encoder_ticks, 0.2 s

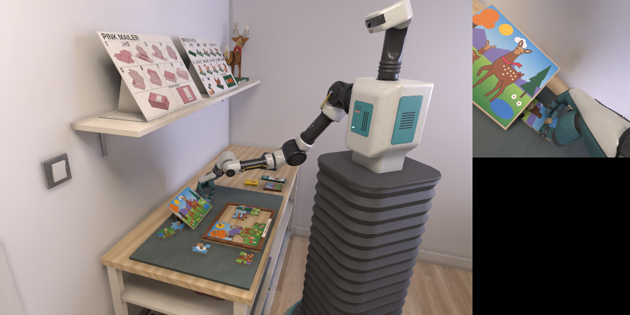R joints 16 27 63 11 -46 25, 495 -511 35, 1 -1 -100, 87 -50 2, 20, tips 15 28 124, 24 63 126, 6 63 125, -10 42 61, -22 40 55. Torso joints 431. Base. Camera 784 775 742, -31 -88 -36, -95 32 1
2226,2356,2763,2168,1529,2332,20,15,28,124,24,63,126,6,63,125,-10,42,61,-22,40,55,431,0,0,2048

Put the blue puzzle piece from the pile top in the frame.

2226,2356,2764,2168,1529,2332,21,15,29,124,24,64,126,6,65,125,-11,42,64,-22,40,57,431,0,0,2048
